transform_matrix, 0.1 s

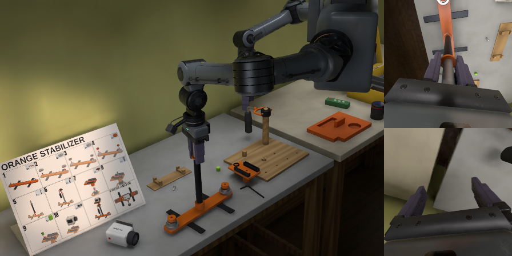R 395 -309 104, 0 0 -100, 0 100 0, 94. L 420 368 219, 0 0 -100, 69 -73 0, 31. Base. Camera -32 1708 1049, 29 -84 -46, -95 -30 -6
right matrix: -1.000 0.000 0.000 0.395 0.000 1.000 -0.001 -0.309 0.000 -0.001 -1.000 0.104; gripper: 0.094
left matrix: 0.727 0.686 0.001 0.420 0.686 -0.727 -0.003 0.368 -0.002 0.003 -1.000 0.219; gripper: 0.031
base: 0.000 0.000 0.000

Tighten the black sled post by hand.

left matrix: 0.957 0.290 -0.001 0.421 0.290 -0.957 -0.003 0.368 -0.002 0.003 -1.000 0.219; gripper: 0.000
